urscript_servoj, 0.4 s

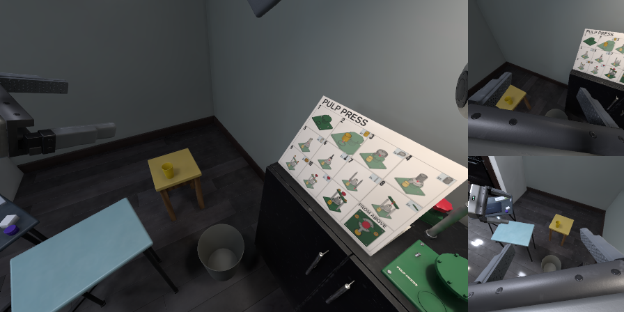R joints 94 40 -24 128 -89 105 30, 345 -121 568, 66 52 -55, 71 -67 23, 110. L joints 40 53 -11 138 -110 71 1, 425 148 424, 69 -61 -39, -72 -63 -30, 110. Torso joints 480. Base. Head -12 42. Camera 122 -18 561, 73 -16 -66, -21 -98 0
servoj([1.6416, 0.6993, -0.4273, 2.2263, -1.5531, 1.8259, 0.5293]) # right
rq_move(0) # right
servoj([0.6976, 0.9237, -0.1923, 2.4079, -1.9152, 1.2317, 0.0167]) # left
rq_move(0) # left
set_torso([0.480])
set_base([0.000, 0.000, 0.0000])
set_head([-0.2158, 0.7268])

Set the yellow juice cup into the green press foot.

servoj([1.6426, 0.7008, -0.4248, 2.2274, -1.5495, 1.8271, 0.5305]) # right
servoj([0.6990, 0.9228, -0.1936, 2.4103, -1.9174, 1.2329, 0.0196]) # left
set_base([0.049, -0.006, -0.2496])
